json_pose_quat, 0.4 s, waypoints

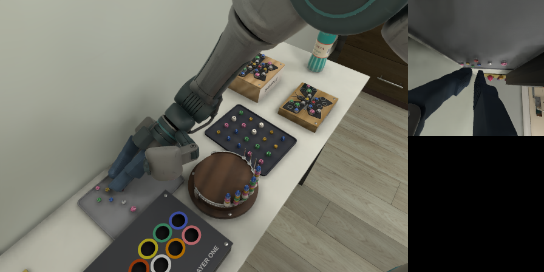R 694 -49 44, 46 73 -51, -78 60 16, 10. Base. Camera 410 145 565, 25 -58 -78, -92 -39 0
{"arm": {"position": [0.694, -0.049, 0.044], "rotation": [0.409, -0.350, 0.795, 0.280], "gripper": 0.010}, "base": [0.000, 0.000, 0.000]}

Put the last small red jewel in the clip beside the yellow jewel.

{"arm": {"position": [0.699, -0.047, 0.021]}}
